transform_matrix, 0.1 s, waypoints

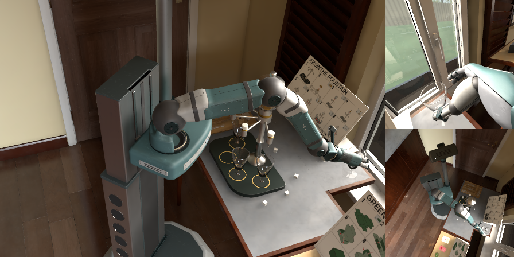R 651 475 130, 13 76 -64, 99 -17 0, 83, tips 15 -3 124, 24 96 126, 6 96 125. Base. Camera 615 -964 1415, -32 66 -67, 88 47 4
matrix: 0.108 0.986 0.127 0.651 0.632 -0.166 0.757 0.475 0.767 -0.001 -0.641 0.130; gripper: 0.083; thumb: 0.015 -0.003 0.124; index: 0.024 0.096 0.126; middle: 0.006 0.096 0.125
base: 0.000 0.000 0.000

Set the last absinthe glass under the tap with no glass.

matrix: 0.092 0.990 0.105 0.656 0.635 -0.140 0.759 0.504 0.767 -0.003 -0.642 0.105; gripper: 0.084; thumb: 0.015 -0.003 0.125
base: 0.001 0.000 0.000
